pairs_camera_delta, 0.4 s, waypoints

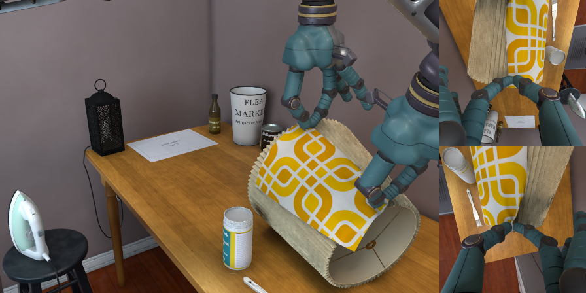R 336 99 763, -3 73 68, 90 -28 34, 0, tips 0 -17 230, 37 154 215, 0 12 232, -37 156 214. L 228 -72 942, 5 88 47, -89 25 -39, 0, tips 0 13 233, 37 -159 210, 0 -9 235, -37 -159 211. Camera 662, 0 -92 -38

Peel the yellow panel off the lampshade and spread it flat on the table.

R: position x=+0 y=+0 z=+0 grip=-1 thumb thumb_x=+0 thumb_y=+5 thumb_z=-1 index index_x=+0 index_y=-3 index_z=+2 middle middle_x=+0 middle_y=-7 middle_z=-2 ring ring_x=+0 ring_y=+0 ring_z=-1 | L: position x=+0 y=+0 z=+0 thumb thumb_x=+0 thumb_y=-28 thumb_z=-15 index index_x=+0 index_y=+17 index_z=+11 middle middle_x=+0 middle_y=+41 middle_z=-24 ring ring_x=+0 ring_y=+17 ring_z=+11
